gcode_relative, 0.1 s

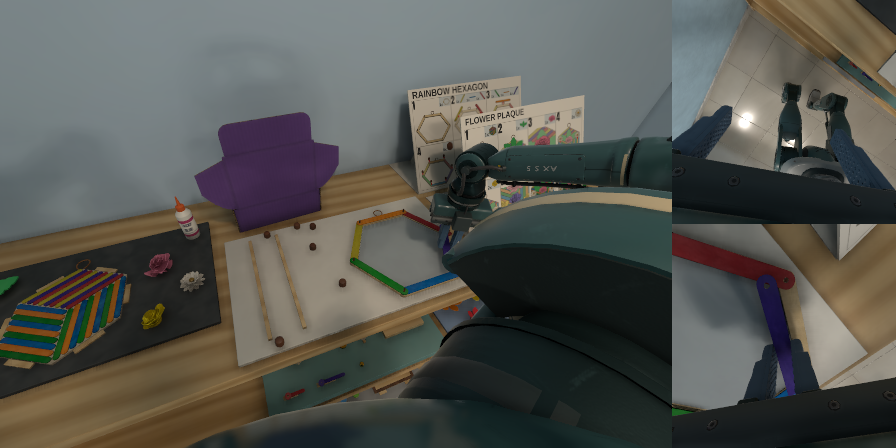R 266 -554 49, 0 1 -100, -78 -63 0, 17. L 275 219 332, 0 0 -100, 0 -100 0, 110. Base. Head -41 42. Camera 92 -55 524, 56 -49 -67, -66 -75 0

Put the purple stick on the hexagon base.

T1 G91 G1 X-0.6 Y-0.6 Z-0.1 A0.0 B0.0 C0.3 S11.1
